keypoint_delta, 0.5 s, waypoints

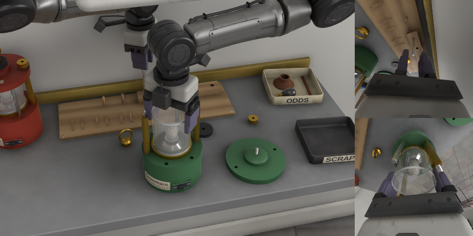R -15 631 737, -1 100 -1, 88 0 -48, 79. L -89 660 992, 0 100 0, 30 0 95, 26. Base. Camera 786, 0 65 76, 100 0 0

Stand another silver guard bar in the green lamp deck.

R500494500487499508513499493 L499498500499500500501500500 B500500500
